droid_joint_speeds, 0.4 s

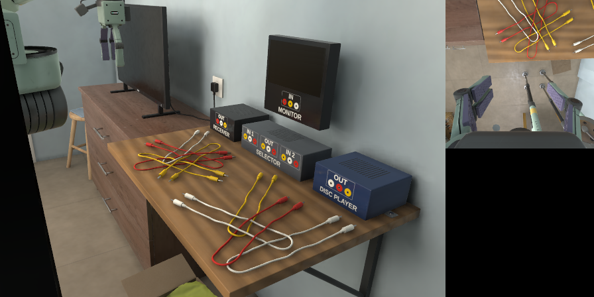R joints -106 111 52 119 -129 -110 -21, 471 198 300, 0 0 -100, -11 -99 0, 101. Torso joints 618. Base. Camera 148 -783 458, 53 76 -38, 83 -56 2

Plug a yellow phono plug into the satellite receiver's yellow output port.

[0.55, -0.01, 0.32, 0.17, 0.17, 0.32, 0.13, 0.61, 0.001, 0.000, 0.000, 0.000]
